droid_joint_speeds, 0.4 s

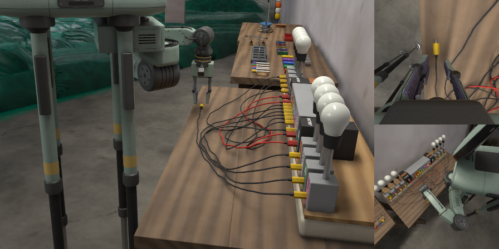R joints -113 96 73 145 -108 -94 -102, 434 171 52, 0 -1 -100, 93 -37 0, 34. Torso joints 591. Base. Camera -55 -1389 588, 25 90 -37, 97 -26 2

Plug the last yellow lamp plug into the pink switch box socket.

[-0.01, -0.01, 0.04, 0.01, 0.05, 0.02, -0.05, 0.71, 0.000, 0.000, 0.000, 0.000]
